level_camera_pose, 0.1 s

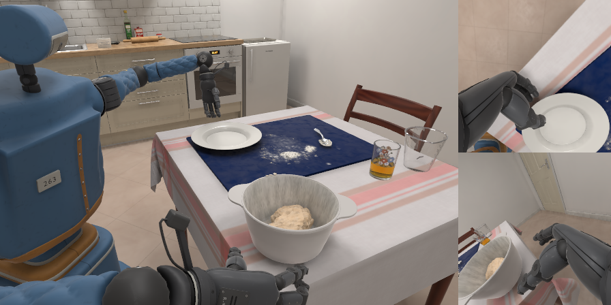R 50 377 353, 31 46 83, 91 11 -39, 96, tips 17 -9 123, 29 103 125, 6 103 125, -18 103 121. L -59 400 1219, 26 52 -82, 16 -86 -49, 41, tips 17 -16 124, 26 -74 125, 6 -73 125, -15 -74 121. Camera 481, -1 44 90, 100 2 0
R513594338531546583591511461096t500500500i500500500m500500500r500500500 L485600555526552418516414451041t500500500i500500500m500500500r500500500

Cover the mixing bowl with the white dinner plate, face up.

L485603554526552418516414451033t500497499i500504499m500503499r500503500
